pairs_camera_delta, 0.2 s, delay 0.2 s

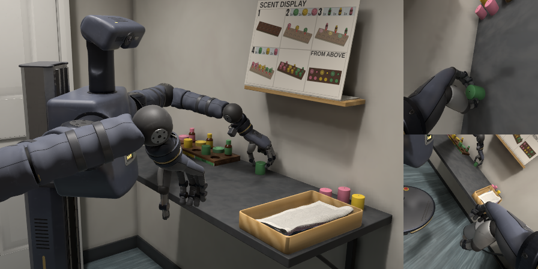R -54 150 938, -2 97 24, 48 -20 85, 62, tips 15 9 125, 21 85 125, 4 85 126, -13 86 122, -27 88 109. L 219 110 1678, 5 89 46, -96 -8 25, 32, tips 15 -25 124, 23 -72 125, 6 -72 125, -10 -42 57, -21 -41 51. Base. Camera 1342, 1 -97 -24

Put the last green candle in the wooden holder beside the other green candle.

R: position x=+0 y=+0 z=+0 rotation rx=+0.1 ry=-0.1 rz=+0.0 grip=+1 thumb thumb_x=+0 thumb_y=+0 thumb_z=+0 index index_x=+0 index_y=+0 index_z=+0 middle middle_x=+0 middle_y=+0 middle_z=+0 ring ring_x=+0 ring_y=+0 ring_z=+0 little little_x=+0 little_y=+0 little_z=+0 | L: position x=-2 y=-10 z=-4 grip=-15 thumb thumb_x=+1 thumb_y=-11 thumb_z=-2 index index_x=-1 index_y=+6 index_z=-1 middle middle_x=+0 middle_y=+5 middle_z=-1 ring ring_x=-1 ring_y=-1 ring_z=-1 little little_x=+0 little_y=+0 little_z=+0 | base forward=+0 left=+0 turn_left=+0.0
